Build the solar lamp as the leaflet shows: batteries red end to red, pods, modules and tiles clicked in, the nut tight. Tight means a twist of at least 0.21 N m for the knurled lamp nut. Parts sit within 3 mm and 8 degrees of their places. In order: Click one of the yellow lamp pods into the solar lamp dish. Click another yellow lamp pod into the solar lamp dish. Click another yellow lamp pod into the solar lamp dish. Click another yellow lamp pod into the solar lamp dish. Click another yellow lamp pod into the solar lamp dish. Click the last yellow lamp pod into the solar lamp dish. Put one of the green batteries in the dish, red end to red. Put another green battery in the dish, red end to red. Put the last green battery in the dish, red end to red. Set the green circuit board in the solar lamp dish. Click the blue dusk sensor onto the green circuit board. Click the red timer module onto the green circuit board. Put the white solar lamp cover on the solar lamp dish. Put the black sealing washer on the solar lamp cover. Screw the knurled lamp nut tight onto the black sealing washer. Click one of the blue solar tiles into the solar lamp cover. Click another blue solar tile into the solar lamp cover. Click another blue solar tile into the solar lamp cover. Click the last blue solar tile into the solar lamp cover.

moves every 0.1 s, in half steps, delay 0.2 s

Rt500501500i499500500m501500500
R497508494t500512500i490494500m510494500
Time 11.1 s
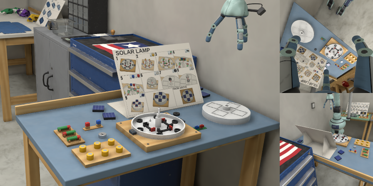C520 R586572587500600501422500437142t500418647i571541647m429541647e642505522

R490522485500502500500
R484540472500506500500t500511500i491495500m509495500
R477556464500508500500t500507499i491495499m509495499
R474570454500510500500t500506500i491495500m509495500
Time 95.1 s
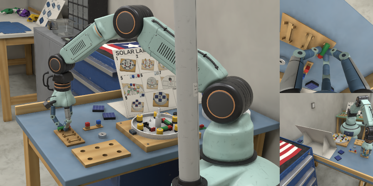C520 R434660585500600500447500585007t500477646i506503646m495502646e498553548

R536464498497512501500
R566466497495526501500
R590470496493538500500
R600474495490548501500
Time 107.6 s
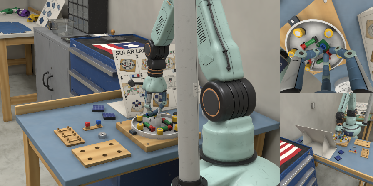C520 R520647597500600500547500588013t500482645i516508645m493503645e543518547

R505508503497512501500
R504508505497514501500
R504508505498514499500
R505508503498514499500
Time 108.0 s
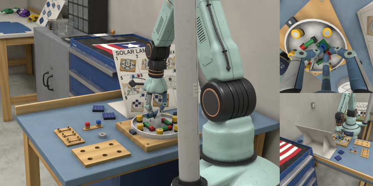C520 R521648597499600499553501585013t500482645i516508645m493503645e543519548

R503508502497510501500
R502508501
R502510501500502500500
R500512500
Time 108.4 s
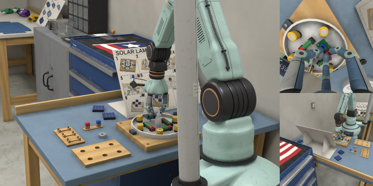C520 R521650598499600497560502580013t500482645i516508645m493503645e542520550

R500512500
R500510500
R500506500
R500504500
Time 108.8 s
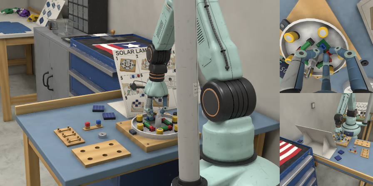C520 R522653598499600497561503579013t500482645i516508645m493503645e542521551

R500504500
hold
hold
hold
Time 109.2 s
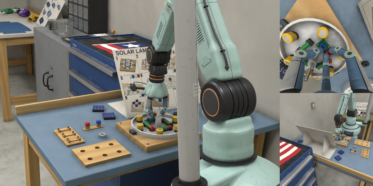C520 R522654598499600497561503579013t500482645i516508645m493503645e542522552

Ri497499499m501500499
R500498500t500500501i498500500m497503501
Ri500501501m493506502
Rt500500502m492506502
R500492500m493505501
R499478502
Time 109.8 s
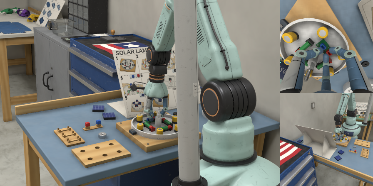C520 R522653598499600497561502579015t500482646i516508646m490505646e542521552

R486466501500496500500t500495500i504503500m494504500
R462462499500492500500
R436470498500486500500i504502500
R415484500500482500500
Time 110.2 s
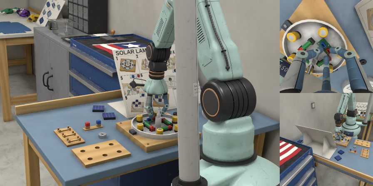C520 R520649598499600498560502580022t500481647i516509646m483509647e542520550

R403496500502476501500
R400504498502472501500
R400510498502472501500
R399514500502472501500
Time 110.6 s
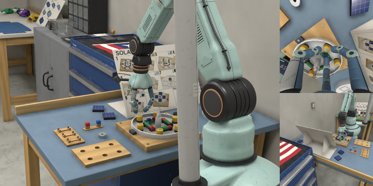C520 R503645598500600498548502587030t500477647i520511646m480512647e536521548

R406514499502474501500
R416516498501478503500
R428518498501482503500
R443518499502486501500
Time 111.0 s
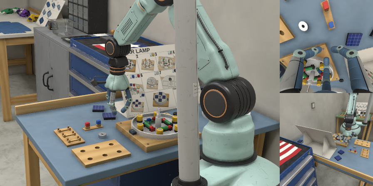C520 R482647598501600499529500596030t500477647i520511646m480512647e526528550

R459518499502492501500
R475520499501496503500
R488514500499496502500
R496506500500498500500
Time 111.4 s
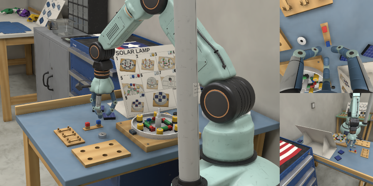C520 R469651597501600500519500598030t500477647i520511646m480512647e518534552

hold
hold
hold
R499510502
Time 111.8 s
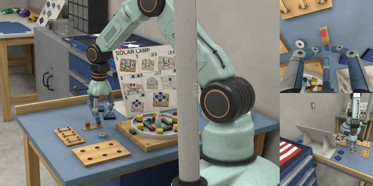C520 R467653597500600500517500598030t500477647i520511646m480512647e517536553

R496522502500502500500
R496526502
R497524501
R500516500
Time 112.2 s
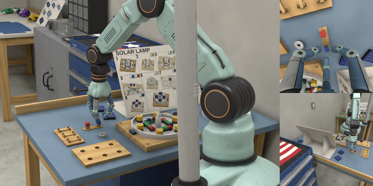C520 R467655598500600500518500598030t500477647i520511646m480512647e516537553

R501512498
hold
R500502500
Rt500506500i496498500m504497500
